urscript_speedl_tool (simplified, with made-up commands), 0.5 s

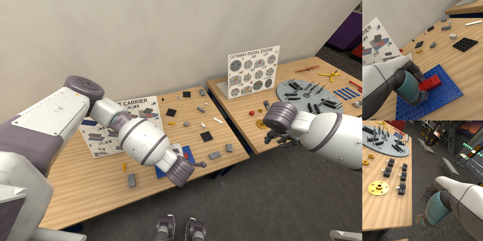R 470 588 286, 0 100 0, 99 0 -12, 43, tips 21 26 153, 30 89 154, 6 90 154. L -21 704 242, -1 100 2, 31 2 -95, 25, tips 21 -36 153, 30 -82 154, 6 -82 154. Base. Camera 735, 0 81 58, 100 0 0

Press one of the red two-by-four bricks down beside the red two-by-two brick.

right: speedl(in_tool([0.000, 0.000, 0.000, 0.00, 0.00, 0.00]), a=5)
right: rq_move(163)
right: set_thumb([0.000, 0.000, 0.000])
right: set_index([0.000, 0.000, 0.000])
right: set_middle([0.000, 0.000, 0.000])
left: speedl(in_tool([0.001, 0.000, -0.007, 0.00, 0.00, 0.00]), a=5)
left: rq_move(195)
left: set_thumb([-0.005, 0.056, 0.017])
left: set_index([0.001, -0.037, 0.011])
left: set_middle([-0.001, -0.022, 0.007])
set_base([0.000, 0.000, 0.000])
